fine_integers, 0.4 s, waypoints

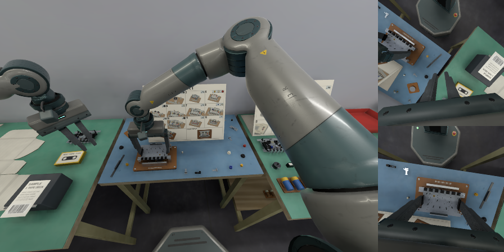R 489 134 65, 0 0 -100, 1 100 0, 119. L 458 360 171, 0 0 -100, -69 72 0, 23. Base. Camera 137 -3 560, 71 -5 -70, -7 -100 0
48891,13387,6519,-222,-31370,52,11887,45803,36028,17063,-11661,29157,-14,2326,0,0,0

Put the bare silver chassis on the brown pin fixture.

48891,13387,5319,-83,-31385,43,10887,45804,36009,17082,-11600,29187,-64,2326,-14,-22,1
